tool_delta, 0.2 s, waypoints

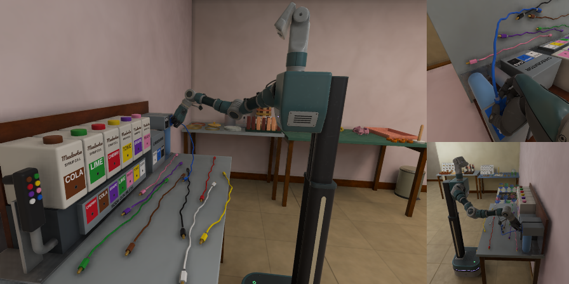R -256 251 1527, -67 58 46, 2 63 -78, 4, tips 20 34 106, 19 59 107, 7 45 63, -10 43 55, -22 42 50. Base. Camera 1290, 1 23 97, 100 -3 0

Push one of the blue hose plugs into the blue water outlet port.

R493498501501490499496t499516491i503483490m500500500r499500500l500500500 B500500500
